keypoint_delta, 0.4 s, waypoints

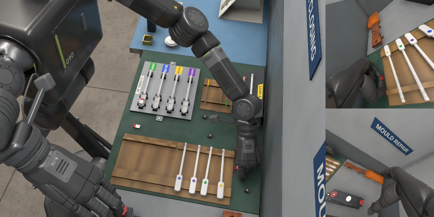R -132 609 271, 0 100 0, 93 0 -35, 96, tips 15 -12 123, 21 106 124, 4 106 125, -13 107 122, -28 104 102. L 243 1104 584, 0 100 0, -5 0 100, 3, tips 18 -33 106, 18 -58 108, 7 -44 68, -10 -41 60, -21 -40 54. Base. Camera 1102, 0 80 60, 100 0 0

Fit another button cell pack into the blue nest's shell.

R500500500 L467458521506498514498501523t500499499i500502499m500500500r500500500l501500501 B500500500
